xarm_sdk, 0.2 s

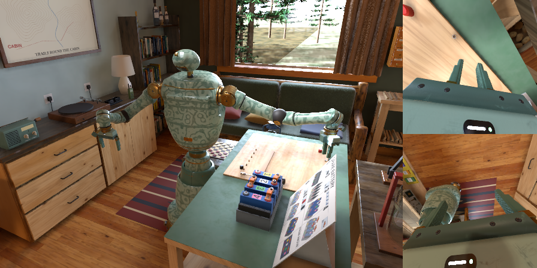R 374 -430 48, -9 0 -100, 0 -100 0, 110. L 142 808 93, 2 1 -100, 87 49 2, 30. Base. Camera 1568 640 802, -85 -33 -41, -35 94 -2
right.set_servo_cartesian([374.2, -430.2, 47.7, 179.8, 5.2, 0.0])
right.set_gripper_position(850)
left.set_servo_cartesian([141.7, 807.9, 92.8, 179.1, 0.1, 119.5])
left.set_gripper_position(234)
base.move(0.0, 0.0, 0.0)

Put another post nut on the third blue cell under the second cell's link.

right.set_servo_cartesian([374.1, -430.0, 47.9, 179.7, 5.2, 0.0])
left.set_servo_cartesian([96.8, 821.7, 66.8, 179.5, -0.5, 129.5])
base.move(-0.1, 0.2, 0.0)
